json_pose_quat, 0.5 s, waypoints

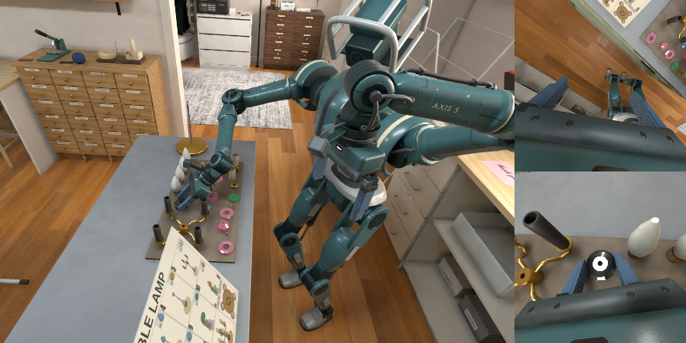R 602 -123 25, 70 -9 -71, -12 -99 0, 49. L 370 348 402, 0 0 -100, 0 -100 0, 110. Base. Camera 688 653 763, -34 -71 -62, -92 40 5
{"right": {"position": [0.602, -0.123, 0.025], "rotation": [0.022, 0.922, -0.058, 0.383], "gripper": 0.049}, "left": {"position": [0.370, 0.348, 0.402], "rotation": [0.000, 1.000, 0.001, 0.000], "gripper": 0.110}, "base": [0.000, 0.000, 0.000]}

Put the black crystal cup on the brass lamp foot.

{"right": {"position": [0.602, -0.123, 0.040], "gripper": 0.039}}
